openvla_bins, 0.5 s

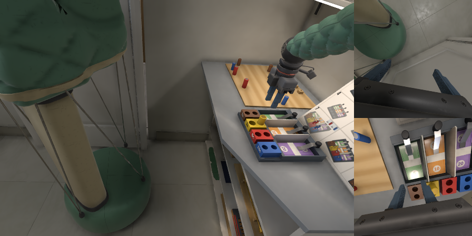R 374 -66 762, -7 75 66, 6 66 -75, 41. L -669 -139 1083, -7 75 66, -77 -46 44, 110. Base. Camera 1306, 7 -75 -65

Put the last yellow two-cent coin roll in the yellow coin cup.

183 80 193 128 128 128 95 128 128 128 128 128 128 255 128 128 128
